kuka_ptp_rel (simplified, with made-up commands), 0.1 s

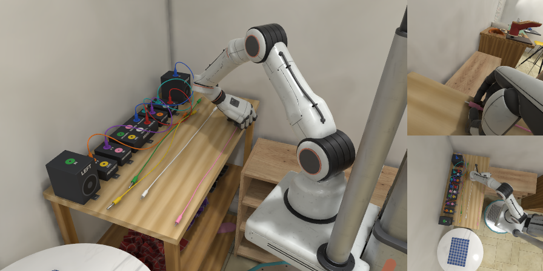R joints 20 44 89 -67 86 148, 535 -370 838, 12 -40 -91, -95 -32 1, 6, tips 25 47 154, 25 87 157, 9 62 105, -14 57 93, -31 56 84. Torso joints 503. Base. Camera -112 773 1620, 50 -67 -55, -80 -60 1

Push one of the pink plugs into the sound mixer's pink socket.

PTP_REL {A1 0.02, A2 0.02, A3 -0.21, A4 -0.03, A5 0.16, A6 -0.21}
GRIP(0.0)
